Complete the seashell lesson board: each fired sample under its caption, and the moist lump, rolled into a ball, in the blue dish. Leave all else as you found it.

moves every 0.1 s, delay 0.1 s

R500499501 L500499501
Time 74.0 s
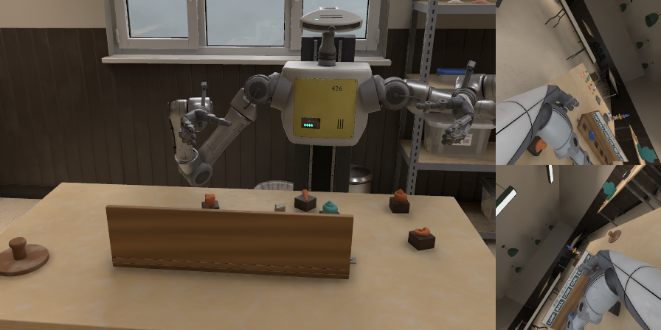C520 R477590576564499423423509436104t509490633i525612635m507613635r489613631e453662677 L624579553406506468468459586104t509510633i525388635m506387635r489387631e723600643

R501499501
R506497499500498500500
R515494496499496500500
R525491493499494501500e494491483
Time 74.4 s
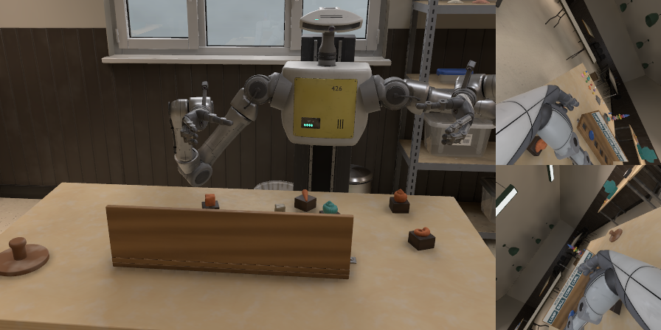C520 R479590575565499424425509435104t509490633i525612635m507613635r489613631e453662676 L624579553406506468468459586104t509510633i525388635m506387635r489387631e723600643

R535488491500492501500e491486477
R544485491500489502500e490482471
R552484492500487503500e490478466
R559485494501486503500e489473462
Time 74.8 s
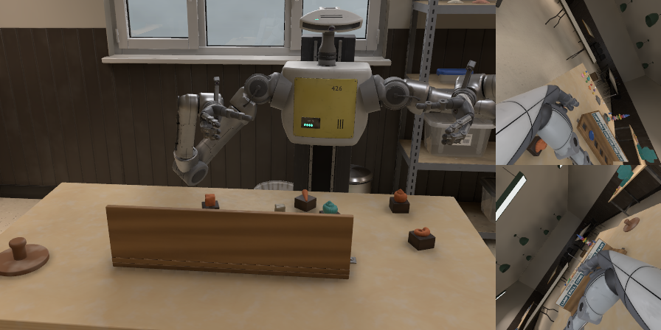C520 R495585571575501434434507425104t509490633i525612635m507613635r489613631e450656666 L624579553406506468468459586104t509510633i525388635m506387635r489387631e723600643

R564486497501485505500e488466459
R567489500502485507500e488460457
R567493504503485508500e489454457
R564499508504486510500e490448460
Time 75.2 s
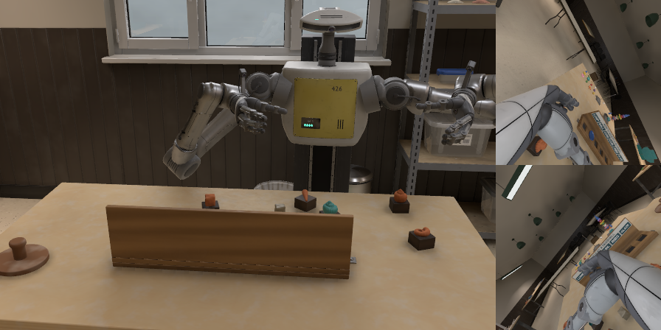C520 R524580569587508451451504413104t509490633i525612635m507613635r489613631e445643649 L624579553406506468468459586104t509510633i525388635m506387635r489387631e723600643

R559505511505488512500e491443462
R551510512506490513500e493438466
R541516512507493514500e494435471
R530520511507496514500e495433478
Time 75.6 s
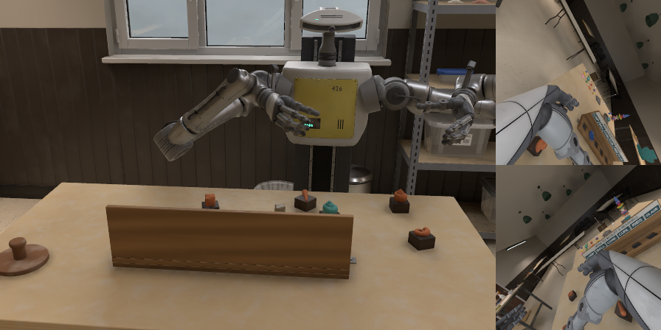C520 R549584573591527467465505407104t509490633i525612635m507613635r489613631e441619632 L625579553406506468468459586104t509510633i525388635m506387635r489387631e723600643

R519522509506499515500e496432484
R508522506506502515500e498433489
R497522502506505514500e499433496
R487519499505507513500e498437503
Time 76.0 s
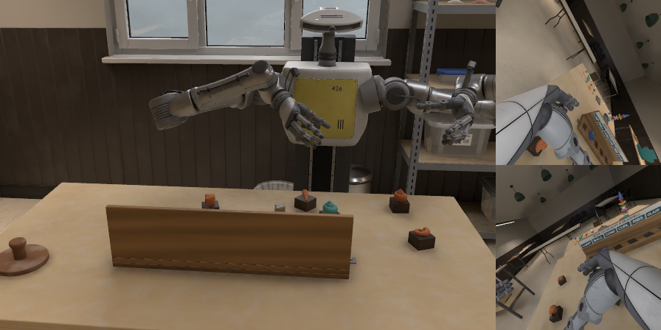C520 R556594576584545471464506407104t509490633i525612635m507613635r489613631e440591624 L625579553406506468468459586104t509510633i525388635m506387635r489387631e723600643

R479515498504509512500e498442508
R474512497503510510500e501447511
R471508496502511509500e501452513
R469504496501511507500e501458516
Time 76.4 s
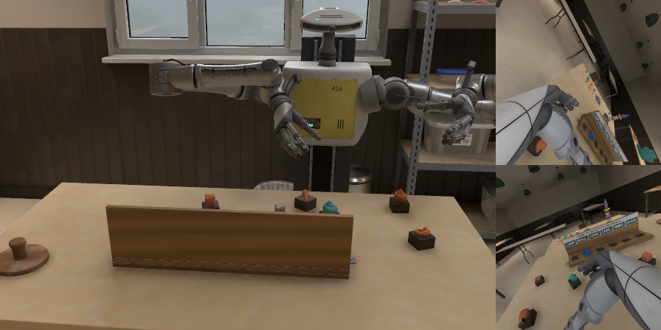C520 R546602574570561463450505414104t509490633i525612635m507613635r489613631e440566628 L625579553406506468468459586104t509510633i525388635m506387635r489387631e723600643

R470502496501511506500e501465515
R471500497501511505500e502471514
R473498498500510503500e501476514
R477498499500508502500e501481512
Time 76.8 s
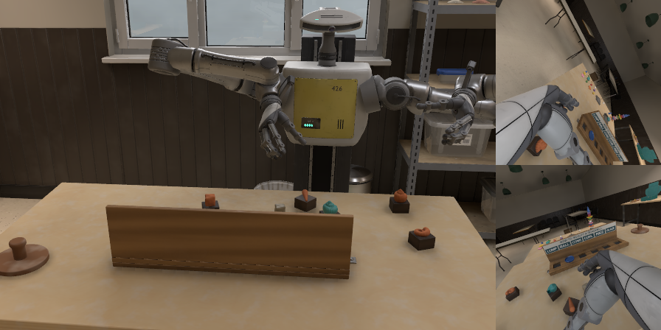C520 R533603572559566453436502423104t509490633i525612635m507613635r489613631e440551635 L625579553406506468468459586104t509510633i525388635m506387635r489387631e723600643

R482497500500507502500e501485509
R487498500500505502500e501489506
R493498501500503501500
R497499501
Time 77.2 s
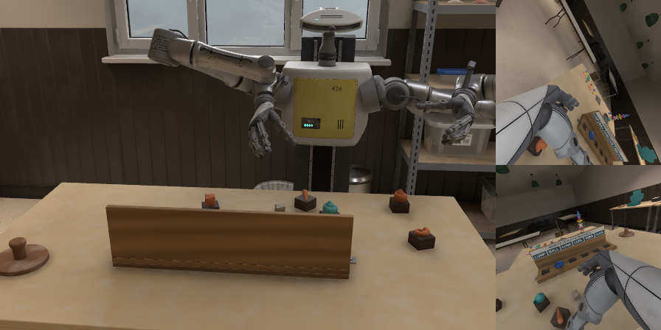C520 R526603571553567448430500429104t509490633i525612635m507613635r489613631e440544640 L625579553406506468468459586104t509510633i525388635m506387635r489387631e723600643

hold
hold
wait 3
R499498502
hold
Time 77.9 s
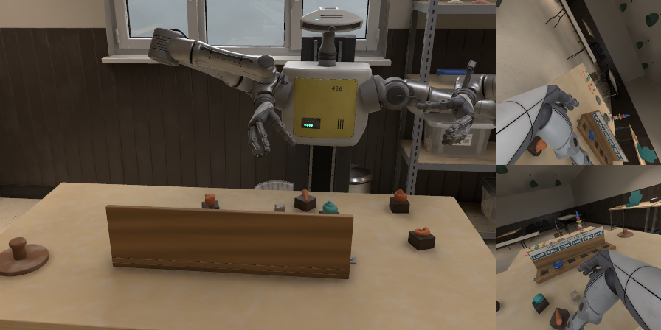C520 R525603571552567448429500429104t509490633i525612635m507613635r489613631e440543640 L625579553406506468468459586104t509510633i525388635m506387635r489387631e723600643

R499499502
hold
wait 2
Ri499500500m500495500r500499500
Ri496500500m499469495r499481501
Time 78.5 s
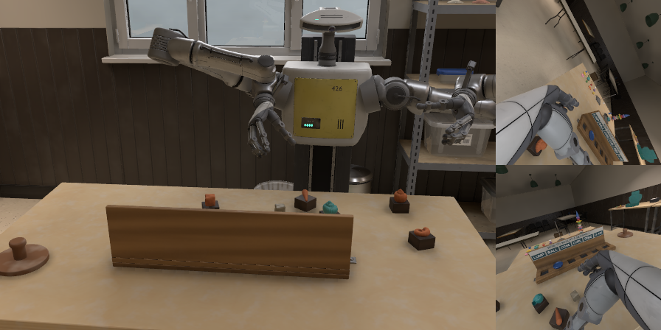C520 R525603572552567448429500429104t509490633i525612635m507613635r489613631e440543640 L625579553406506468468459586104t509510633i525388635m506387635r489387631e723600643

Ri494500500m499443473r499449488
Ri493500499m500445454r500434456
Rm501468453r501453446
Rm501490472r502482458
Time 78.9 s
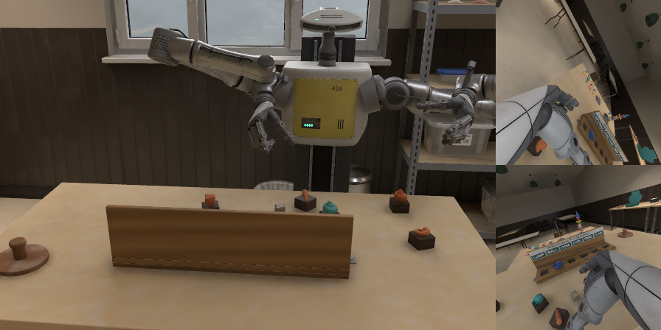C520 R525603572552567448429500429074t509490633i518609635m505552600r488549604e440543640 L625579553406506468468459586104t509510633i525388635m506387635r489387631e723600643

hold
Rm500499497r501499493
R500500501t501503501i500501500m500500498r500501495
R502508499t501507501i500498500
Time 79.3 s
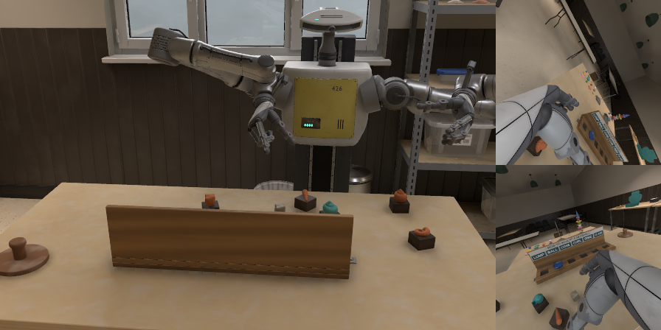C520 R525603572552567448429500429071t509490633i517608636m507547581r490542574e440543640 L625579553406506468468459586104t509510633i525388635m506387635r489387631e723600643

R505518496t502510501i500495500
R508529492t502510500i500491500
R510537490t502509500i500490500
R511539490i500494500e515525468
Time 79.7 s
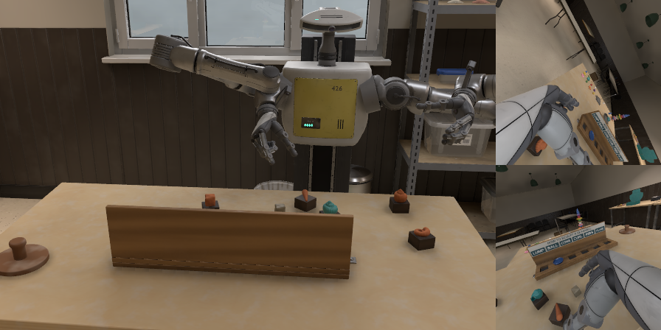C520 R528612569552567448429500429056t511502634i517600636m507547580r489544571e442548633 L625579553406506468468459586104t509510633i525388635m506387635r489387631e723600643

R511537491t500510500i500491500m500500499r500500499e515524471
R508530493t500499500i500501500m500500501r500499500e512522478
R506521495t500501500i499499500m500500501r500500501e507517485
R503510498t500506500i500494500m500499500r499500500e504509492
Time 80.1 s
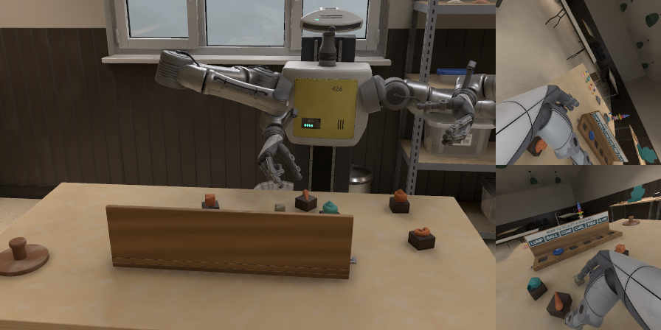C520 R532627564552567448429500429047t511507634i517594636m507547580r489543571e447558621 L625579553406506468468459586104t509510633i525388635m506387635r489387631e723600643

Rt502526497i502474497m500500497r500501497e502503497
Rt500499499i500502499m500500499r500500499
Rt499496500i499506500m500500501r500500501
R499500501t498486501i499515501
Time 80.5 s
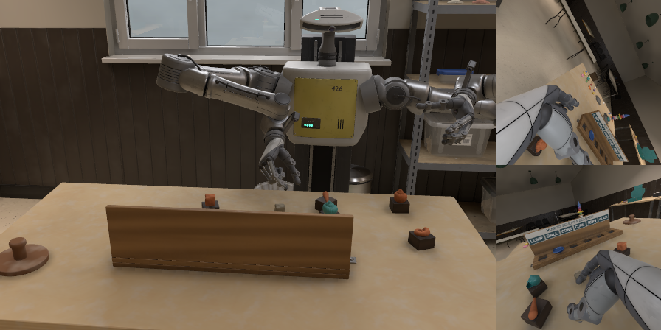C520 R533629564552567448429500429031t513518634i517584635m507547579r489544570e449560619 L625579553406506468468459586104t509510633i525388635m506387635r489387631e723600643

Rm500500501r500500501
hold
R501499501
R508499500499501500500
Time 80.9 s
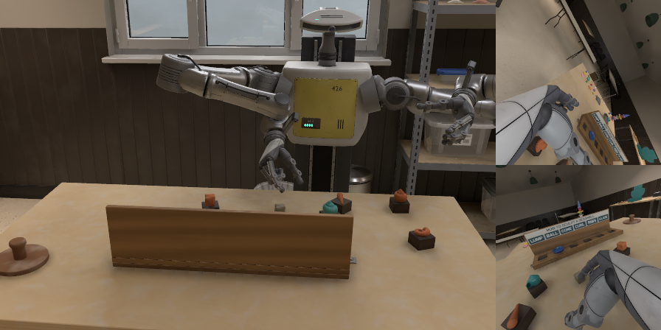C520 R533629564552567448429500429045t512508634i516593636m507547580r489544571e448560619 L625579553406506468468459586104t509510633i525388635m506387635r489387631e723600643

R515499499
R522500498500502499500
R526500498500502499500
R523500498500502500500
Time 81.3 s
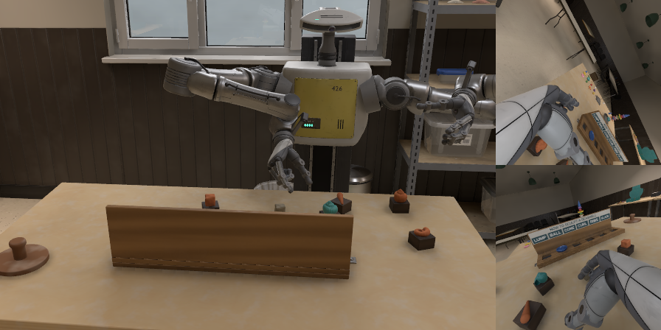C520 R539629563552567447428500431045t512508634i516593636m507547580r489544571e454562613 L625579553406506468468459586104t509510633i525388635m506387635r489387631e723600643

R516499499e521501486
R508499500
hold
hold
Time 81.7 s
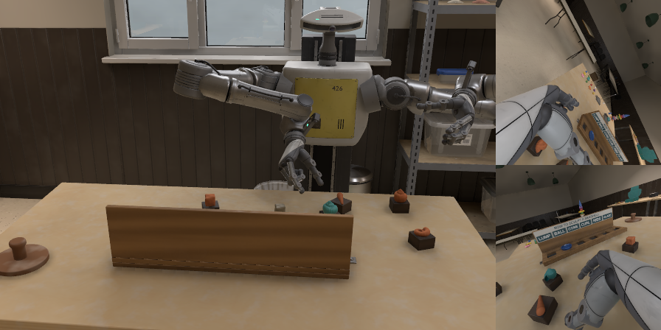C520 R547629562550567446427500432045t512508634i516593636m507547580r489544571e463563607 L625579553406506468468459586104t509510633i525388635m506387635r489387631e723600643

hold
R510500499
R521500496
R524499495
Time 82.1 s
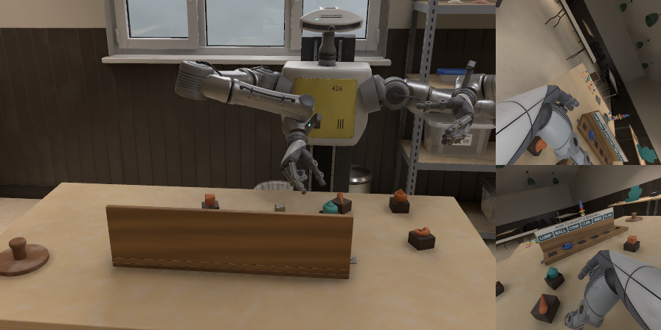C520 R548629561551567446427500432045t512508634i516593636m507547580r489544571e464563606 L624579553406506468468459586104t509510633i525388635m506387635r489387631e723600643

R521499496
R511499499
hold
hold
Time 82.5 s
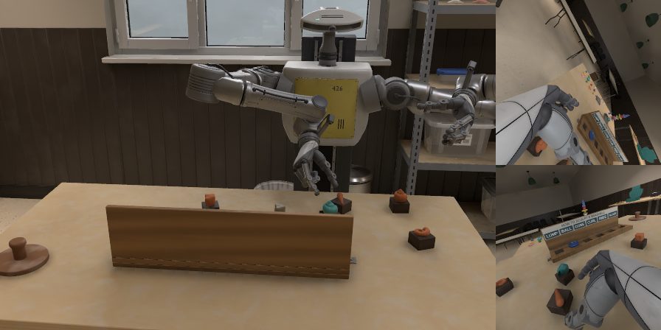C520 R557629559550567446427500432045t512508634i516593636m507547580r489544571e472564601 L625579553406506468468459586104t509510633i525388635m506387635r489387631e723600643

hold
R510508491t500499500
R519515482t501502500i500497500
R519516480t501506500i500493500
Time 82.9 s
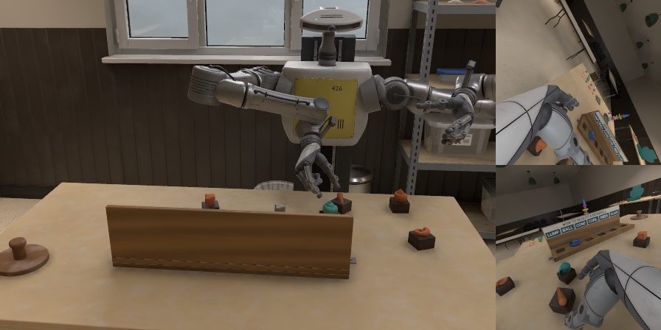C520 R558630558551567446427500432046t512508634i516593636m507547580r489544571e474566600 L624579553406506468468459586104t509510633i525388635m506387635r489387631e723600643

R515511485t502509500i500490500
R508506492t502509500i500490500
R503503497t502508500i500490500
Rt501507500i500494500
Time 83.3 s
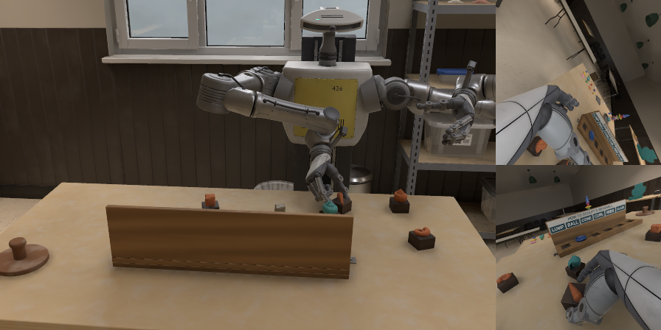C520 R565636550551567446427500432031t513517634i517582636m507547580r489544571e480571596 L625579553406506468468459586104t509510633i525388635m506387635r489387631e723600643

Rt501507500i499494500
Rt500497500i500497500
Rt500502499i501491498m500500499r500500499
Rt500509498i502485497m500500496r500500497
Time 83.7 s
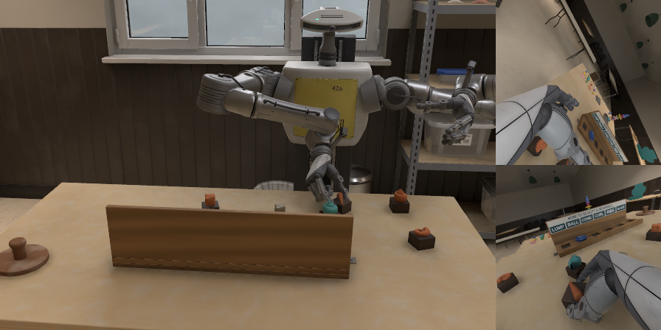C520 R565636550551567446427500432025t514521635i516579636m507547580r489544571e481571596 L625579553406506468468459586104t509510633i525388635m506387635r489387631e723600643

Rt501515497i502484496
R499497501t501516497i501487497m500500496r500500497
R497486500501504499500t501518497i501485497m500500497r500500497
R492475499503508499500t501517497i501484496m500500497r500500497
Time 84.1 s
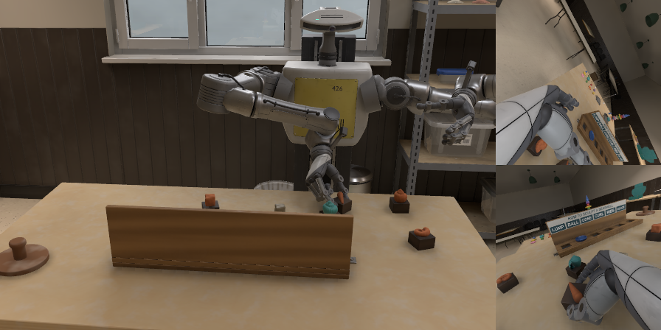C520 R565636550550567446426500432024t514520634i517575635m507547576r489544568e480571596 L625579553406506468468459586104t509510633i525388635m506387635r489387631e723600643

R476474495504511499500t501517497i502484496m500500497r500500497e488481508
R459481491504513498500t501517497m500500497r500501497e476485513
R450488486505514497500t501517497m500500497r500501497
R448492482505515498500t501517497m500500497r500501497
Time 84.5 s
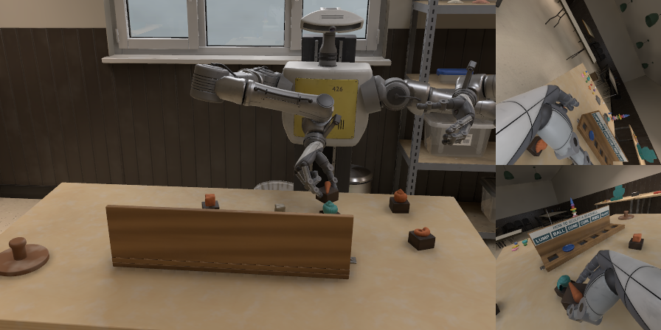C520 R555627548543569442417505444024t514520634i516575636m507547572r489544564e475564599 L625579553405506468468459586104t509510633i525388635m506387635r489387631e723600643

R452494476505515498500t501517497m500501497
R456495470505514498500t501517497r500501498
R460495464505513499500t501517497
R463495460504513499500t501517497m500501499r500502499
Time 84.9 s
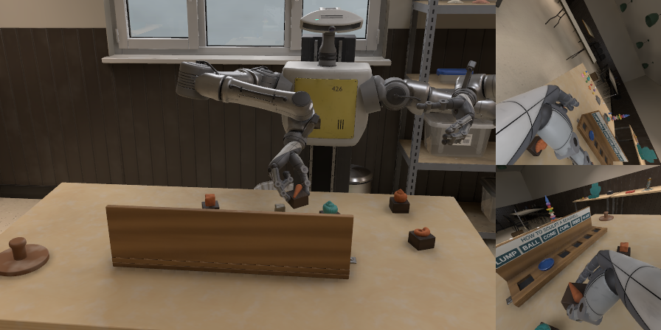C520 R531625535532573439407513466025t514520634i516575636m507548568r489545561e464563605 L625579553406506468468459586104t509510633i525388635m506387635r489387631e723600643

R465495457504514498500t501517497
R467496456504514498500t501517497
R468497456503513498500t501517497
R469498455503512499500t501517497
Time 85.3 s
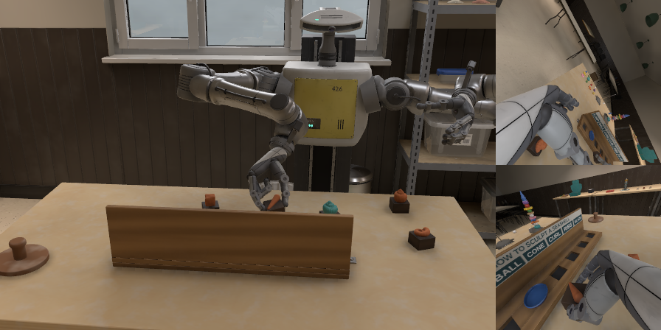C520 R516623516522576439402517486025t514520634i516575636m507549568r489547560e465565605 L625579553406506468468459586104t509510633i525388635m506387635r489387631e723600643

R473501455503512499500t501517497
R479505455504513498500t501517497
R487507464503511499500t501517497
R494507475501508500500t501517497
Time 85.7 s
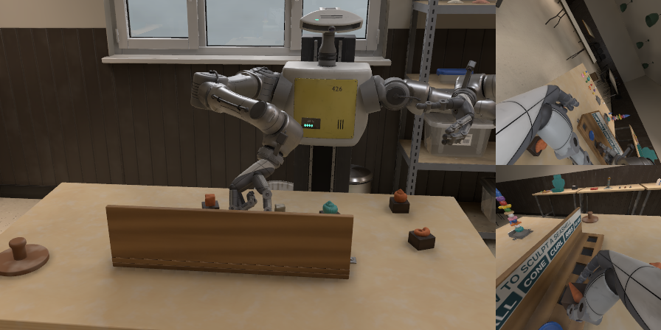C520 R504625497513580442402520506025t514520634i516575636m507549568r489547560e475569598 L625579553406507468468459586104t509510633i525388635m506387635r489387631e723600643

R498503488500505500500t501517497
Rt501517497
Rt501517497
Rt501517497
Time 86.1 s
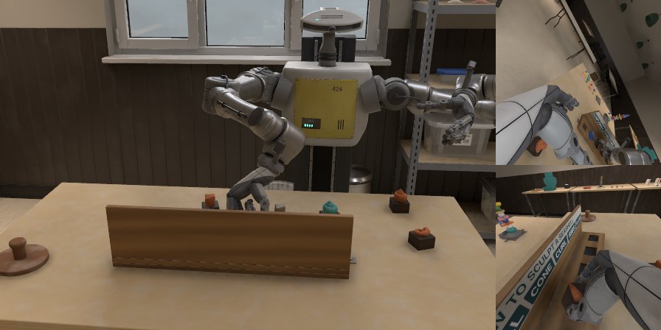C520 R503627492510581442403520512025t514520634i516575636m507549568r489547560e484572595 L625579553406506468468459586104t509510633i525388635m506387635r489387631e723600643

Rt501517497
Rt501517497
R501499501t501517497
Rt501517497
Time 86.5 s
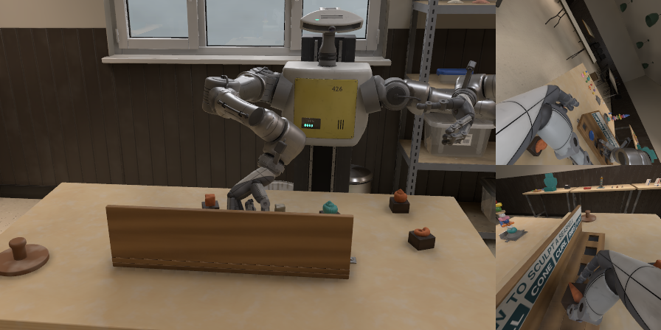C520 R503627492509581441403520512025t514520634i516575636m507549568r489547560e484572595 L625579553406506468468459586104t509510633i525388635m506387635r489387631e723600643

Rt501517497
Rt501517497
Rt501517497
Rt501517497
R499502502t501517497
R498506503499501499500t501517497
R497507502t501517497
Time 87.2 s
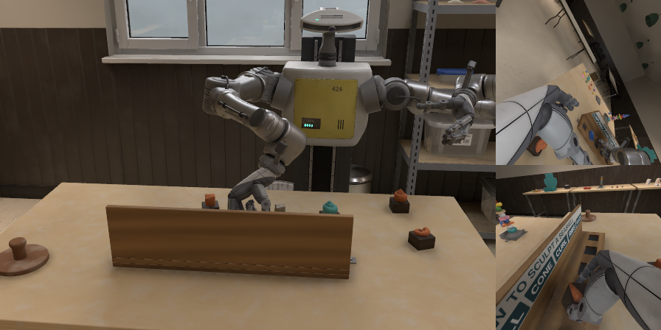C520 R504628492509580441403520512025t514520634i516575636m507549568r489547560e484572594 L625579553406506468468459586104t509510633i525388635m506387635r489387631e723600643

R497505501t501517497
R496502499t501517497
R494500498t501517497
R495500498498500502500t500517497
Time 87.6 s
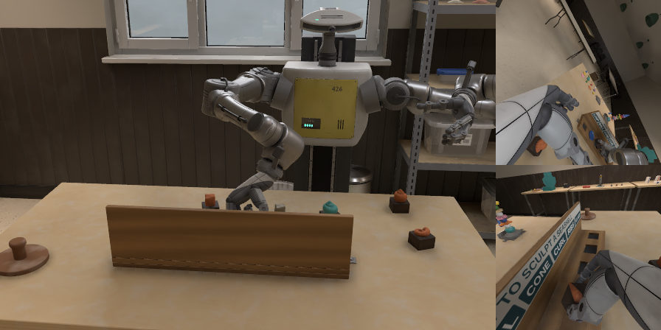C520 R502630492509580441403521513025t514520634i516575636m507549568r489547560e483574594 L625579553406506468468459586104t509510633i525388635m506387635r489387631e723600643

R499502501495500505500t500517497
R502504504493500508500t500516497
R503507505491500510500t500516497
R504508505489500511500t500516497
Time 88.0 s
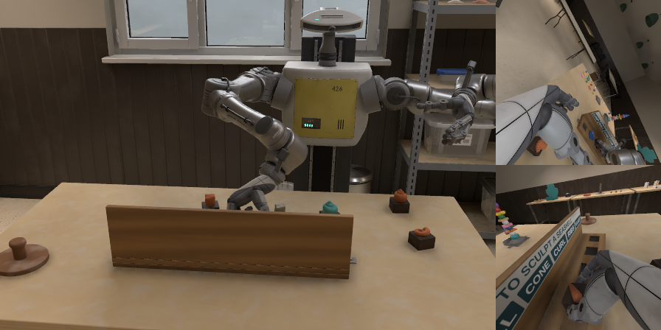C520 R502630492504577436402515511025t514520634i516575635m507549568r489547560e483574595 L625579553406506468468459586104t509510633i525388635m506387635r489387631e723600643

R505508505489500511500t500517497
R504506505492500508500t500517497
Rt500518497
Rt500518496
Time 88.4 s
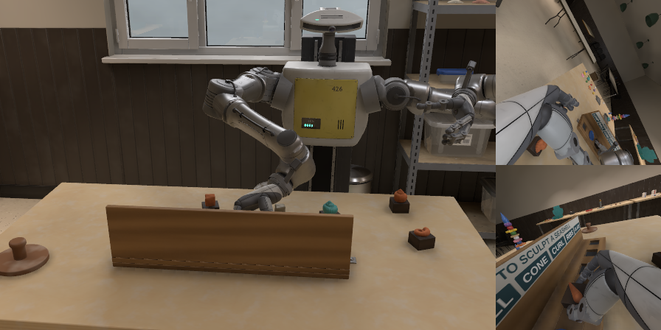C520 R504634493493566426401501510025t514520634i516575635m507549568r489547560e485575594 L625579553405506468468459586104t509510633i525388635m506387635r489387631e723600643

R499499501t500517497
Rt500516497
Rt500516497
Rt500516497
R498499501t500516497
Rt500516497
Rt500516497
Rt500516497
Rt500516497
Rt500512498i501488497
Rt500504499i500496499
R499498501t500499500i500501500
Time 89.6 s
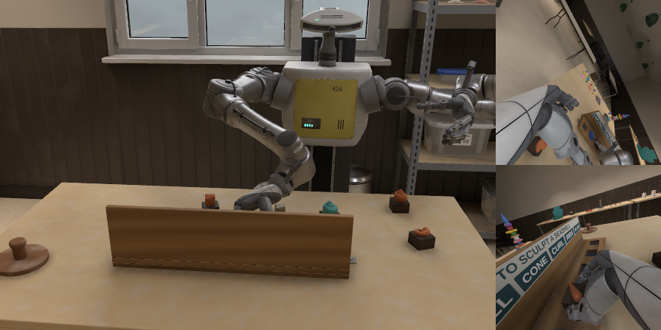C520 R503634493493567426401501510026t513520634i516575635m507549568r489547560e485575594 L625579553406506468468459586104t509510633i525388635m506387635r489387631e723600643

hold
R499495502i501501500
R499487508500498500500t500499500
R500479514500495500500t499498500i500503500
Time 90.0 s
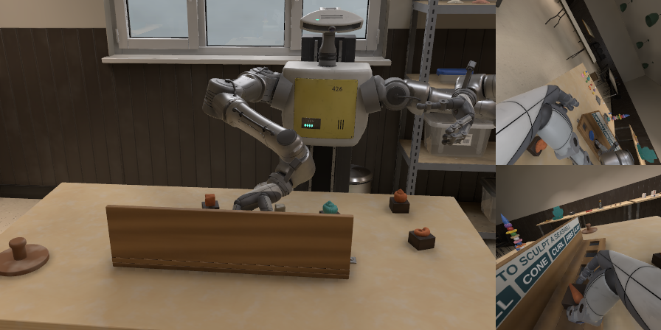C520 R503632493493567426400501510029t513518634i517577635m507549568r489547560e485574594 L625579553406506468468459586104t509510633i525388635m506387635r489387631e723600643

R504474518500493500500t499494500i500508500m500499504r500499503
R508474519500492500500t499492500i500512500m500499506r500497506
R513478518500488500500t499491500i500513500m500500506r500497507
R518483518500484500500m500500507r500498507
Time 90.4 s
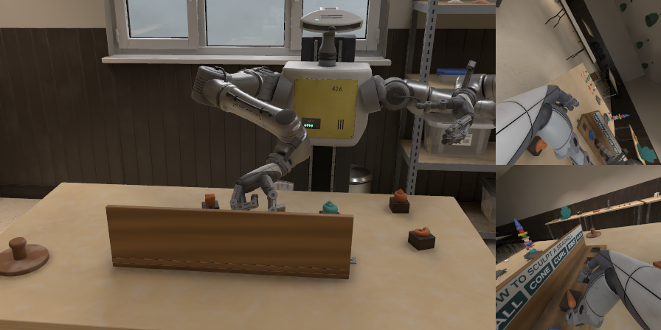C520 R507622500502566425400501499039t512511634i517586635m507548572r489545564e477566598 L625579553405506468468459586104t509510633i525388635m506387635r489387631e723600643

R523488519499483499500t500498500m500500506r500499505
R528491520500482499500m500499505
R534495523500482500500t500501500
R539496526500482500500t500501500r500500501
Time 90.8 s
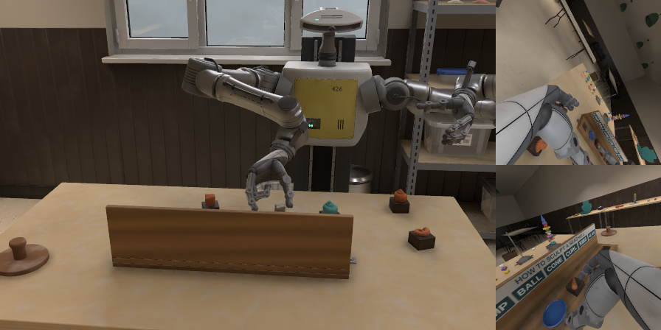C520 R517618507519566427403501476046t512508634i517592635m507547579r489543570e470561603 L624579553405506468468459586104t509510633i525388635m506387635r489387631e723600643

R539498526500482499500
R537499525500482499500
R535499524500482499500
R535499523500482499500
